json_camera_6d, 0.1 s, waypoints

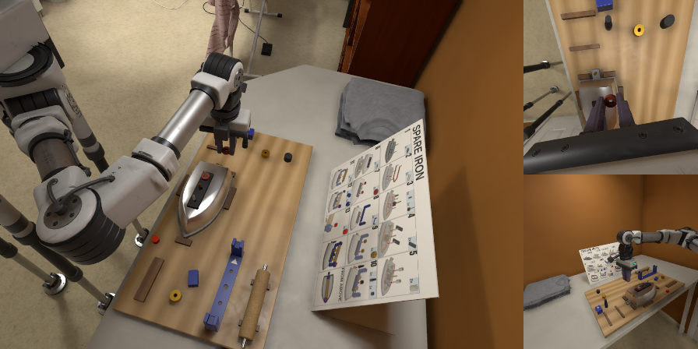R -89 -65 788, -6 59 80, 99 16 -4, 21. Base. Camera 752, 7 -59 -80
{"arm": {"position": [-0.089, -0.065, 0.788], "rotation": [0.149, -0.790, 0.595, 0.987, 0.157, -0.039], "gripper": 0.021}, "base": [0.000, 0.000, 0.000]}

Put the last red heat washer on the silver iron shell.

{"arm": {"position": [-0.140, 0.002, 0.742], "rotation": [0.232, -0.771, 0.593, 0.970, 0.229, -0.082], "gripper": 0.011}, "base": [0.000, 0.000, 0.001]}
